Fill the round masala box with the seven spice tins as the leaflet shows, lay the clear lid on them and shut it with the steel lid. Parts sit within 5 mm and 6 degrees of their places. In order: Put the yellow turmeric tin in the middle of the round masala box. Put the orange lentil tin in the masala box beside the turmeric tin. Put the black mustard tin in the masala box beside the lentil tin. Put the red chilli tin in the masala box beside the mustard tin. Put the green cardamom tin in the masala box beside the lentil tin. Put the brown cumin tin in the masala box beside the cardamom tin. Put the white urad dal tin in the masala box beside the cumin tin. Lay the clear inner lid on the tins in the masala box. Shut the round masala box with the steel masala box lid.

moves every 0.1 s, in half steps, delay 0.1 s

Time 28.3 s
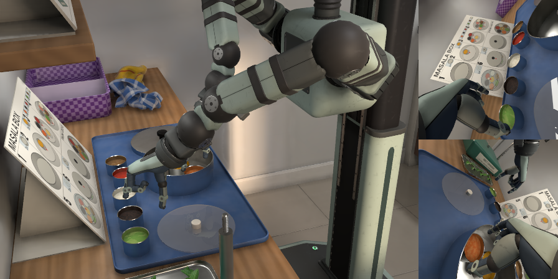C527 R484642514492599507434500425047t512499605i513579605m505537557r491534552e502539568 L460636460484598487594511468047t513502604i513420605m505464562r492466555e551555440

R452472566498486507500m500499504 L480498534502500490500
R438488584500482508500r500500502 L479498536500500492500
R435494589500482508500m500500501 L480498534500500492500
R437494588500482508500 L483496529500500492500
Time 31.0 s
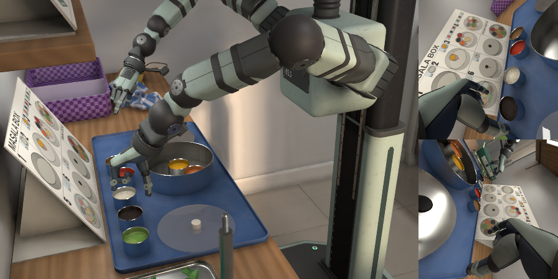C527 R430634580466594494477486404048t512498605i513580605m505537562r491534555e497550640 L452638473497599489595500468047t513502604i513420605m505464562r492466555e536555451

L494534497
L494546497
L494546497
R501498499 L497542497
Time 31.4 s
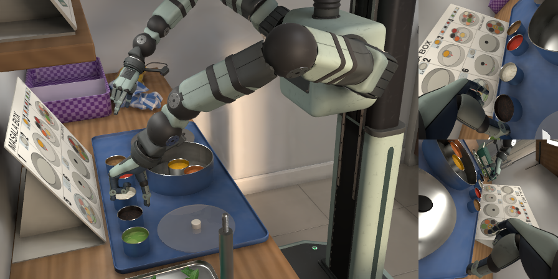C527 R430634580466594494477486404048t512498605i513580605m505537562r491534555e497550640 L451646473497599489595500468047t513502604i513420605m505464562r492466555e533558451

L499534499t500498500i500502500
L501526499t500495500i500506500
L503522500t500491500i500509500
L503514500t500490500i500506500
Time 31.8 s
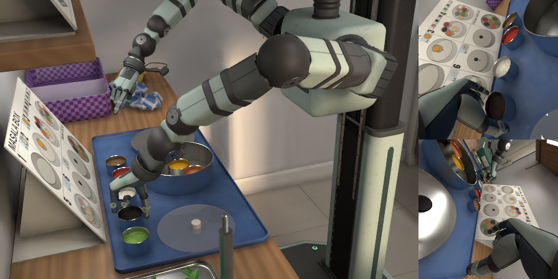C527 R430634580466594494477486404048t512498605i513580605m505537562r491534555e497550640 L450653472497599489595500468042t513498605i513424605m505464562r492466555e531563451

Lt500496500i500506500
Lt500501500i500502500
Lt500496500i500507500m500500499r500500499
Lt501490500i501511500m500500497r500500497
Lt501488500i501512500
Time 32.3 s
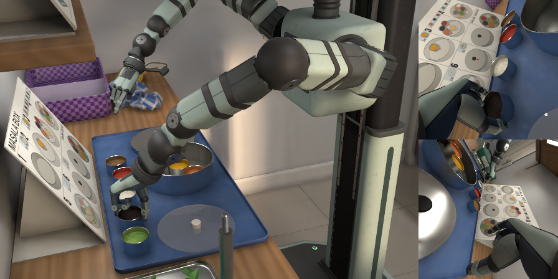C527 R430634580466594494477486404048t512498605i513580605m505537562r491534555e497550640 L450654472497599489595500468036t513494604i512429605m505464562r492466555e530564451

L501496499t500487499i501512499m500500497
L501480499m500500497r500500498
L503458500r500500498
L503432500m500500497r500500498
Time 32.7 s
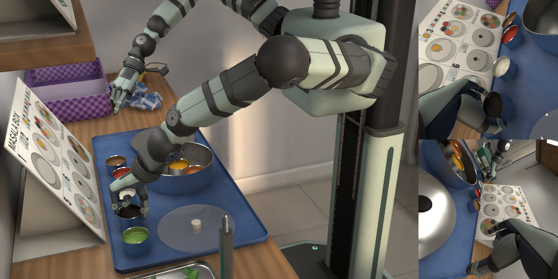C527 R430634580466594494477486404048t512498605i513580605m505537562r491534555e497550640 L450652472497599489595500468034t513493604i513430605m505463558r492466552e530563452

L507418505
L517422525m500500497r500500498e521458502
L532438550
L544466571
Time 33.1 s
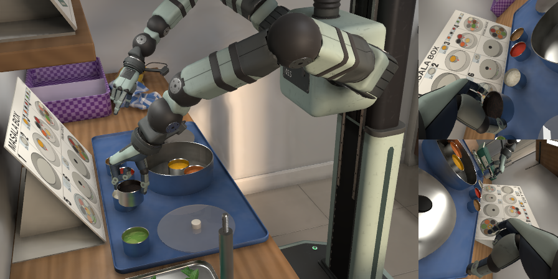C527 R430634580466594494477486404048t512498605i513580605m505537562r491534555e497550640 L452637476496599489595500468034t512493604i513430605m505463555r492466550e535554452

L553488587t501488499m500499499r500499498
L557498595
L555498593
L553498587
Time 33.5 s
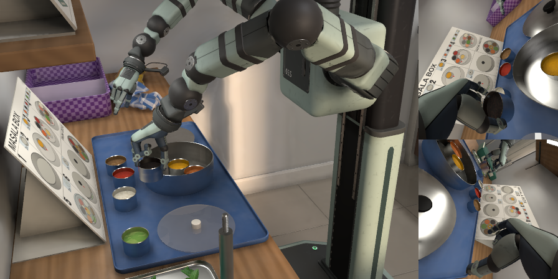C527 R430634580466594494477486404048t512498605i513580605m505537562r491534555e497550640 L462634494496599489595500468035t512493604i513430605m505463553r492465548e536547456

L549500577t501488500m500500499r500499499
L536504557
L524506538
L515512519
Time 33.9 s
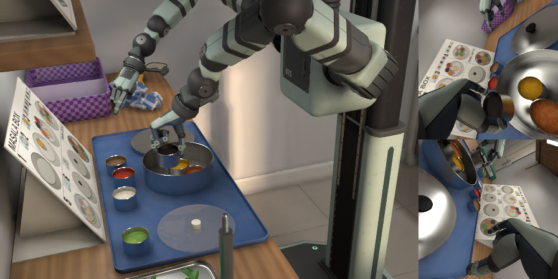C527 R430634580466594494477486404048t512498605i513580605m505537562r491534555e497550640 L470634509496599490595500468035t513494605i513430605m505463553r492464547e533543464

L510516508e487514504
Le492514497
L501502499
hold
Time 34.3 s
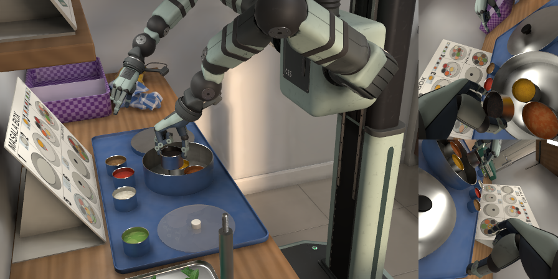C527 R430634580466594494477486404048t512498605i513580605m505537562r491534555e497550640 L471637511497599490595500468035t513494605i513430605m505463552r492464547e531544465

hold
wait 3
L497502500
L494506500
L496512498
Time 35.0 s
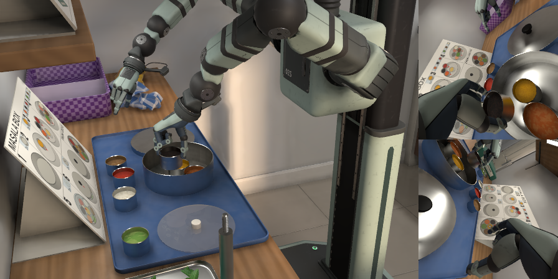C527 R430634580466594494477486404048t512498605i513580605m505537562r491534555e497550640 L470637511497599490595500468035t513494605i513430605m505463552r492464547e531545465

L497514497
L500516494
L502516493
L503516494
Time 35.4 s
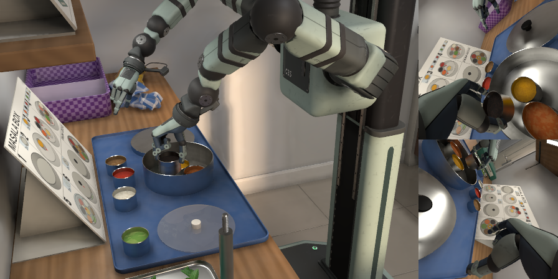C527 R430634580466594494477486404048t512498605i513580605m505537562r491534555e497550640 L470641511497599490595500468035t513494605i513430605m505463552r492464547e529547465

L503518497
L501524499
L501530499
L504532499
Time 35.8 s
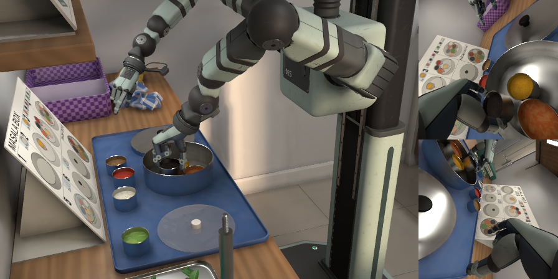C527 R430634580466594494477486404048t512498605i513580605m505537562r491534555e497550640 L470645510497599490595500468035t513494605i513430605m505463552r492464547e527550465

L507532499
L507524499
L507518499
L507510499
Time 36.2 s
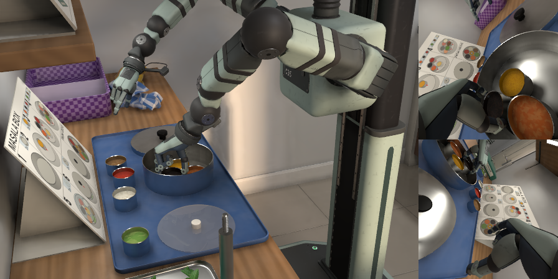C527 R430634580466594494477486404048t512498605i513580605m505537562r491534555e497550640 L470652510497599490595500468035t513494605i513430605m505463552r492464547e525554465

L504506499
hold
hold
hold
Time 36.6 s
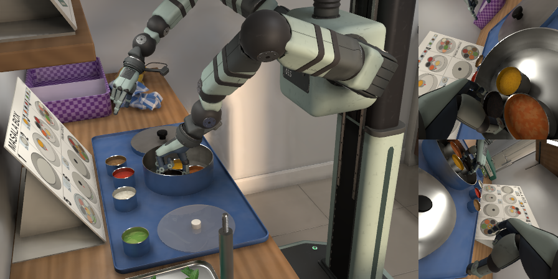C527 R430634580466594494477486404048t512498605i513580605m505537562r491534555e497550640 L471653510497599490595500468035t513494605i513430605m505463552r492464547e524555465

R506500483500498500500e492506494 Lt501494500i500506500
R509500465503494500500e485502481 Lt499500500i500501500
R511502444504488499500 Lt500501500i500499500
R510502428506486500500
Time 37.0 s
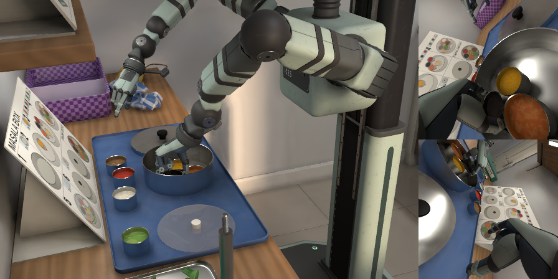C527 R431635576467594494479487403048t512498605i513580605m505537562r491534555e496551638 L471653510497599490595500468037t513495605i513429605m505463552r492464547e524555465

R514502420506484500500 Lt500501500i500499500
R515502419504484499500 Li500499500
R515502421504484499500 L503500500t500504500i500496500
R513502423506484500500 L503496500t500502500i500498500
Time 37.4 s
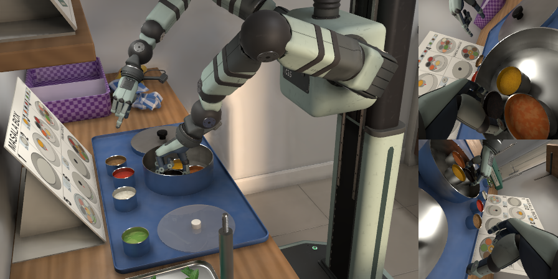C527 R434635559468595494491491401048t512498605i513580605m505537562r491534555e490549627 L471653510497599490595500468039t513496605i513427605m505463552r492464547e524555465

R514502420504484499500 L503474500t500505500i500494500m500501503r500501503
R515502419504484499500 L503448497t500502500i500497500m500501506r500502505
R515502421504484499500 L505434490499502501500t500503500i500496500m500501507r500502505
R515502421506484500500 L505432476498506504500t500501500m500500505r500501505e539466472
